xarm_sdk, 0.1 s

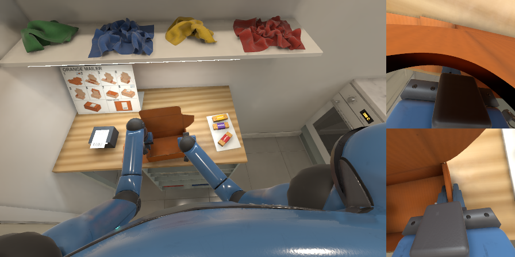R 528 -67 37, 57 -6 -82, -6 -100 3, 15. L 517 157 44, 1 0 -100, -4 -100 0, 3. Base. Camera 94 -14 854, 52 -11 -85, -21 -98 0
right.set_servo_cartesian([527.9, -66.9, 37.2, 178.0, -35.0, -2.2])
right.set_gripper_position(135)
left.set_servo_cartesian([516.9, 157.1, 44.3, 180.0, -0.5, -2.3])
left.set_gripper_position(24)
base.move(0.0, 0.0, 0.0)

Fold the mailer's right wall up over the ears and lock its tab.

right.set_servo_cartesian([530.3, -67.8, 36.3, 177.3, -34.7, -2.1])
right.set_gripper_position(174)
left.set_servo_cartesian([516.5, 157.1, 34.1, 180.1, -0.1, -2.3])
left.set_gripper_position(0)
base.move(0.0, 0.1, 0.0)
